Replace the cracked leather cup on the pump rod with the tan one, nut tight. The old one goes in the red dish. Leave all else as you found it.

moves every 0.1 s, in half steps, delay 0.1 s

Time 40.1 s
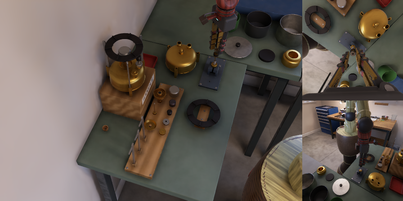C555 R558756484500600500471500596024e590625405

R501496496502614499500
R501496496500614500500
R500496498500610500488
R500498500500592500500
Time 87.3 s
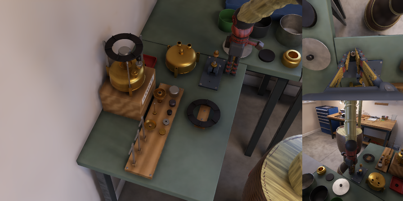C555 R577790486500600500467500406017e594640421

hold
hold
R499496498500500500495
hold
hold
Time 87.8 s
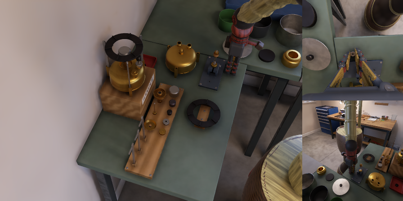C555 R577790486500600500467500406016e594640421

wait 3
R501488496
R501476496
R500462498502490500500
R500452498500478500500
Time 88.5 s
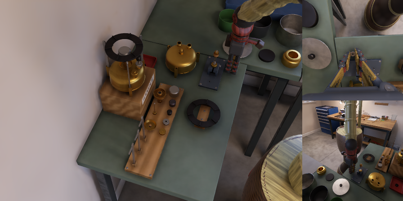C555 R577788486500600500467500406016e594639420

R500446498500464500500
R500444498500452500500
R500436498500436500500
R499426498498424500500
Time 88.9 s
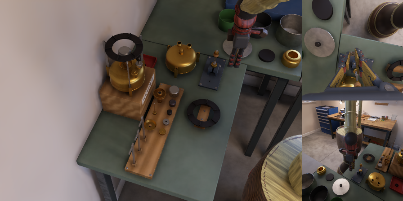C555 R577777486500600501496501400016e596633415

R499414498498414500500
R497410497500406500500
R488416497500402500500
R478428497500402500500
